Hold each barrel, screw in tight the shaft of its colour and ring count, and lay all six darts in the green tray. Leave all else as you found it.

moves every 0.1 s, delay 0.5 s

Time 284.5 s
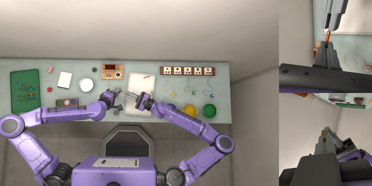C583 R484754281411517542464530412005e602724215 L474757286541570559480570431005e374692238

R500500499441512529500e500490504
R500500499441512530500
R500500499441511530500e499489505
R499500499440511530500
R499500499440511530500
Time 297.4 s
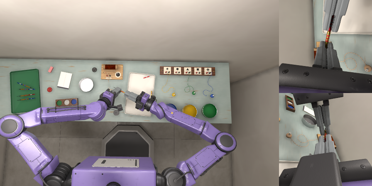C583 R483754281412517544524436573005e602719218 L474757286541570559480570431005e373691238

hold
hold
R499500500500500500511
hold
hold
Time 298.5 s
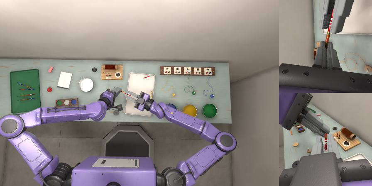C583 R483754281411518543542490590016e601718218 L474757286541569559481570431005e373692238

R521513497492497470531e505479495 L442505496485493503500
R528521500489496460500 L435504492486493504500
R536526501488495456500 L432504490487494504500
R543530502486493455500 L432505491489494504500
R547533501485492455500 L432505491490495503500
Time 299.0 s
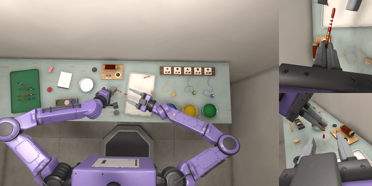C583 R487754279413524542541489591056e603715216 L466758288539573556481566427005e369692235

R546534501483491455500 L433505491491495503500
R543534500483491456500 L432505491491495503500
R534530499484492462500 L432506491491495504500
R523524499488493472500 L432506492492495504500
R513516499492496483500 L432506491492496504500
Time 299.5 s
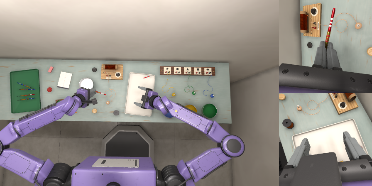C583 R500764279439573529526483595082e602704218 L438760284531584544486550415005e353695215

L432506491492496504500
L432506491492495504500
R500500500500500499500 L432507491493495504500
L432508491493495504500
L431508491492495504500
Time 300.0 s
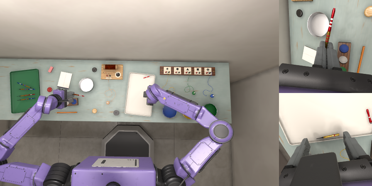C583 R519779279495600502505498600082e588694234 L403762279524591534492537407005e345707192

L431509491492495505500
L431509491492495505500
L432511491492494506500
L432512491491494506500
L432515491490493507500
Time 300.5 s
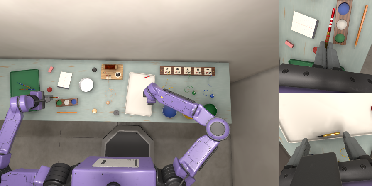C583 R520780279500600500504500600082e584693236 L375765275518595526497527404005e344716180

L434519491489492507500
L443522491490492508500
L458522493492494507500
L474517496495496505500
L488509499
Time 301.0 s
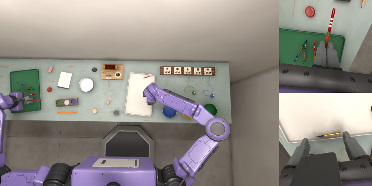C583 R519780279500600500504500600082e584693236 L343770270510598514504514401005e344716179

hold
hold
hold
hold
hold
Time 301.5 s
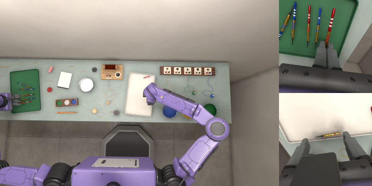C583 R519780279500600500504500600082e584693236 L319780267500600500514500401005e344711187

R501501500
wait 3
R501504501500501500500 L500509499
R501508502500503500500 L500518499
R502516503500504500500 L500525499
R502521503500504500500 L500526500
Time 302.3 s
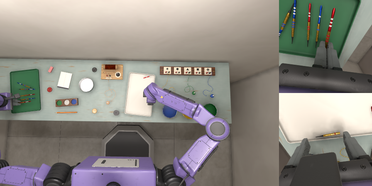C583 R520781279500600500504500600082e584693236 L319780267499600500514500401005e344711188

R502522501 L500520499
R501518500 L500512499
R501512499
R501507500
L500500500
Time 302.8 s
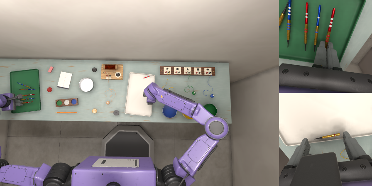C583 R520785280500600500508500600082e584694237 L319787266499600500514500401005e344710189

hold
R500500500
hold
hold
R500500500500501500497
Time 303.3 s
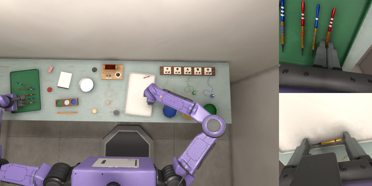C583 R521791280500600500509500600082e583698239 L319792266499600500514500401005e344710190

hold
R500500500500500500497
hold
R500500500500500500497
hold
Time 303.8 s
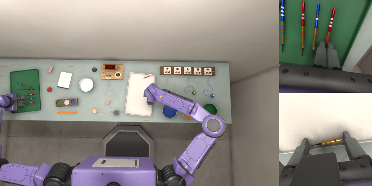C583 R521791280500600500509500600081e583698239 L319792266499600500514500401005e344710191

R500500500500500500497
hold
R499499500
R498498500
R495497500
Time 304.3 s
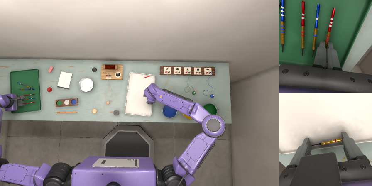C583 R521792280500600500510500600075e583698239 L319792266499600500514500401005e344710191

R491498500
R490500500
R492502500
R495502500
hold
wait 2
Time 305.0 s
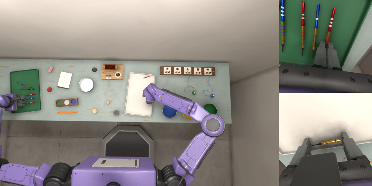C583 R519791280500600500510500600074e582698239 L319792266499600500514500401005e344710191

R500500499500500500507
hold
hold
hold
R500496500
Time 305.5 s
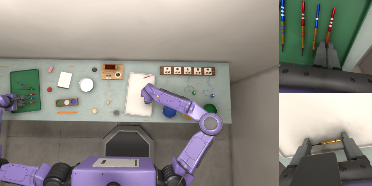C583 R516791280500600500510500600074e580698241 L319792266499600500514500401005e344710191

R500489501
R499478506500498500500
R498466515500494500500
R497463527500489500500
R495468541500485500500
R493481550500482500500
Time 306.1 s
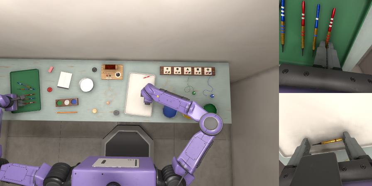C583 R516791280500600500510500600081e580698241 L319792266499600500514500401005e344710191

R493496555500480500500
R495509548501481500460
R497515536501485500460
R498514520501491500461
R499509509501496500500
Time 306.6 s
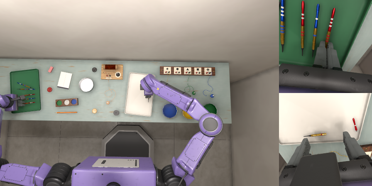C583 R515776292500600500494500600081e577692241 L319792266499600500514500401005e344710191

hold
hold
hold
hold
hold
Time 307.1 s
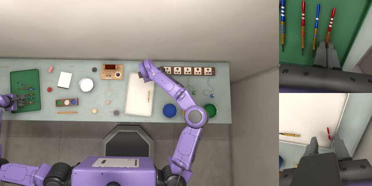C583 R512780309500600499470501596028e564697249 L319792266499600500514500401005e344710191

R501501501500500500482
R502504501
R502507502
R502510502
R502513502
R502516502
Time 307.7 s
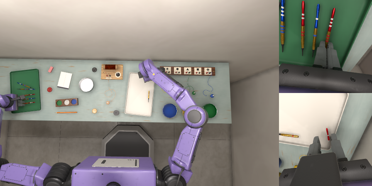C583 R512781309500600500470500595028e564698249 L319792266499600500514500401005e344710191

R501518502
R501518501
R501514500
R500509500
R500504500
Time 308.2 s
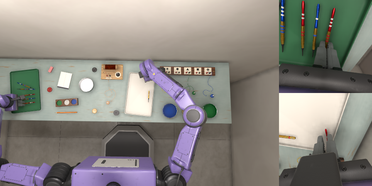C583 R513785310500600500470500595010e563700249 L319792266499600500514500401005e344710191

hold
hold
R500499500500500500490 L501500500500500500510
L501500500500500500507
hold
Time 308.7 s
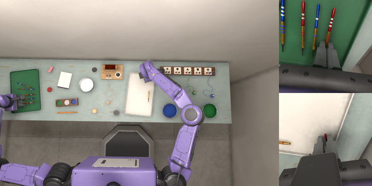C583 R513792311500600500470500595010e562704250 L319792266499600500514500401005e344710191

hold
R501499500 L500499500
R501491499 L501492500
R503480497 L505483500500499500500
R509464493 L517472500500497500500
R517452488 L532466501500495500500
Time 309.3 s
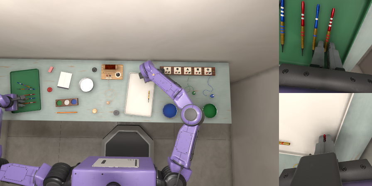C583 R513791311500600500470500595004e562704250 L319792266499600500514500401012e344710191

R530447485 L547467502500491500500
R540449484 L557473503499486500515
R548454484 L563480504499484500500
R553459485 L565485504500485499500
R557464485 L566488503500486499500
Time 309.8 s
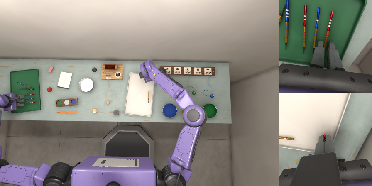C583 R515785310500600500470500595004e565700249 L321786267500600500516500401012e344711188

R557467486 L566489503500487499500
R550475488 L566491503500488499500
R539482492 L567493504500489499500
R522491496 L567494504500489499500
L567495504499489499500e506483534
